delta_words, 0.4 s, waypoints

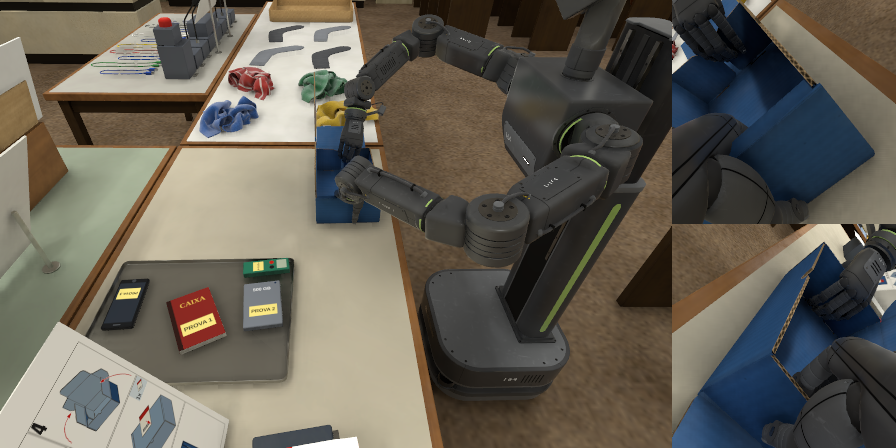R 54 606 999, -15 99 1, -4 0 -100, 0, tips 12 31 103, 18 40 105, 2 41 103, -10 41 102, -23 45 91. L 50 628 761, 1 100 -4, 10 -4 -99, 5, tips 13 -30 104, 18 -46 104, 4 -48 104, -11 -48 102, -24 -49 91. Base. Camera 642, 1 65 76, 100 -1 0

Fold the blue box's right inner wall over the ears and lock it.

R down 2 tipleft 1t504527486i498486492m501494497r501495498l500499500 L right 1 down 18 tipright 2 close 5t502482493i500506498m500502499r500502499l501501500 B500500500
